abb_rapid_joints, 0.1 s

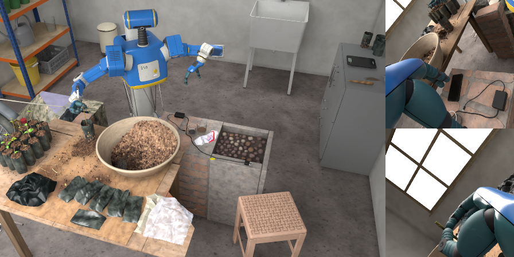R joints -40 41 42 123 106 -9 49, 408 -532 938, 86 49 14, 50 -87 2, 0, tips 18 38 106, 19 52 108, 7 45 63. L joints 36 77 -8 125 116 -83 -24, 400 203 936, 0 0 -100, -17 98 0, 96, tips 15 12 123, 21 -106 124, 4 -106 125. Torso joints 428. Base. Camera 2154 -731 2137, -68 36 -63, 47 88 0
T_ROB_R: MoveAbsJ [-39.9,41.2,42.2,122.7,105.7,-9.2,48.6], vmax, fine, tool0;
T_ROB_R: g_MoveTo 0.0;
T_ROB_R: Set_thumb [17.7,37.7,106.4];
T_ROB_R: Set_index [19.1,51.8,108.0];
T_ROB_R: Set_middle [6.8,44.9,63.0];
T_ROB_L: MoveAbsJ [36.4,77.5,-7.6,125.5,116.1,-82.6,-23.9], vmax, fine, tool0;
T_ROB_L: g_MoveTo 96.0;
T_ROB_L: Set_thumb [15.2,12.0,123.1];
T_ROB_L: Set_index [21.2,-105.7,124.2];
T_ROB_L: Set_middle [4.1,-106.2,125.3];
Set_torso [428.1];
Set_base [0.0,0.0,0.0];

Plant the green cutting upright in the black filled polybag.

T_ROB_R: MoveAbsJ [-35.7,35.4,41.6,121.1,106.4,-14.3,42.4], vmax, fine, tool0;
T_ROB_R: Set_thumb [17.8,42.4,104.0];
T_ROB_R: Set_index [20.0,47.3,105.4];
T_ROB_R: Set_middle [6.8,45.0,63.0];
Set_base [0.2,0.2,0.0];
